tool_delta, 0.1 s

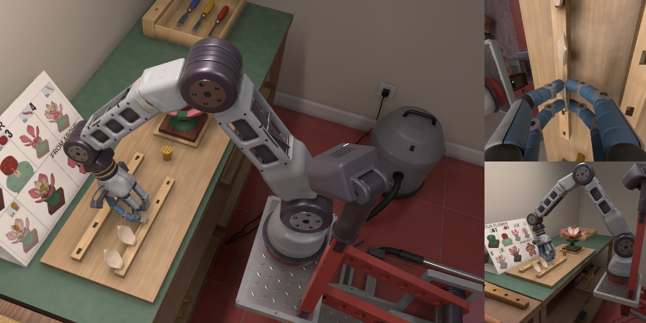R -178 1068 670, 41 90 -14, -85 43 29, 0, tips 18 -8 146, 18 7 147, -18 8 147, -18 -8 147. Base. Camera 1147, 7 78 62, 100 -9 0

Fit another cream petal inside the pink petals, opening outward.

R499494485500500500500t500511495i500487493m500485493r500517492 B500500500
